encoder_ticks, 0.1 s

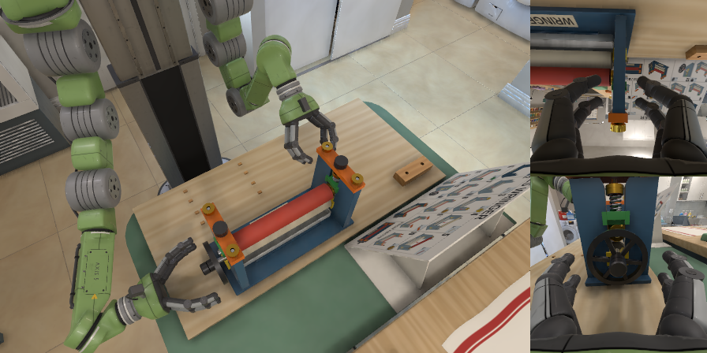R joints 24 28 26 29 145 -145 49, 578 -160 80, 4 100 1, 100 -4 0, 125, tips 18 -71 147, 18 70 147, -18 70 147, -18 -70 147. L joints 4 -14 33 135 138 128 43, 495 212 172, 78 0 -62, 0 100 0, 50, tips 18 33 147, 18 -33 146, -18 -33 146, -18 35 146. Torso joints 655. Base. Camera 851 -132 800, -48 26 -83, 52 86 -3
2318,2363,2338,2373,3697,397,2608,125,18,-71,147,18,70,147,-18,70,147,-18,-70,147,2092,1888,2423,3582,3614,3500,2536,50,18,33,147,18,-33,146,-18,-33,146,-18,35,146,655,0,0,2048

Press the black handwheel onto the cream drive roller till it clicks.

2363,2280,2399,2445,3660,464,2609,125,19,-70,147,18,71,147,-18,70,147,-18,-70,147,2101,1834,2520,3602,3546,3614,2459,50,18,34,146,18,-33,146,-18,-34,146,-18,33,147,655,0,0,2048
